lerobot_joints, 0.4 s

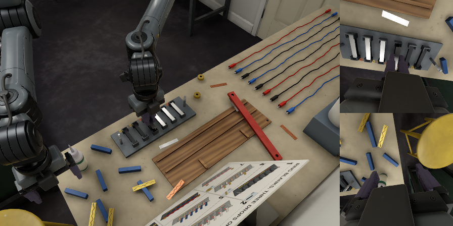R joints -3 -1 11 94 -3 -91 -17, 407 -313 104, 0 0 -100, 15 -99 0, 94. L joints -4 -2 -46 85 27 -83 27, 301 -15 58, -1 0 -100, 14 -99 0, 11. Torso joints 756. Base. Camera 747 -177 710, -53 28 -80, 47 88 0
{"right_j1.pos": -3.2, "right_j2.pos": -0.5, "right_j3.pos": 10.6, "right_j4.pos": 94.0, "right_j5.pos": -2.5, "right_j6.pos": -91.0, "right_j7.pos": -16.5, "right_grip.pos": 100, "left_j1.pos": -3.6, "left_j2.pos": -1.5, "left_j3.pos": -46.5, "left_j4.pos": 84.8, "left_j5.pos": 27.4, "left_j6.pos": -82.8, "left_j7.pos": 27.2, "left_grip.pos": 12, "t1.pos": 756.1, "forward.pos": 0.0, "left.pos": 0.0, "turn_left.pos": 0.0}

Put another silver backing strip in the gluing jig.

{"right_j1.pos": -3.2, "right_j2.pos": -0.6, "right_j3.pos": 10.7, "right_j4.pos": 94.0, "right_j5.pos": -2.5, "right_j6.pos": -91.0, "right_j7.pos": -16.6, "right_grip.pos": 100, "left_j1.pos": -3.8, "left_j2.pos": -1.5, "left_j3.pos": -46.4, "left_j4.pos": 84.5, "left_j5.pos": 27.4, "left_j6.pos": -82.0, "left_j7.pos": 27.2, "left_grip.pos": 0, "t1.pos": 756.0, "forward.pos": -0.2, "left.pos": 0.2, "turn_left.pos": 0.0}
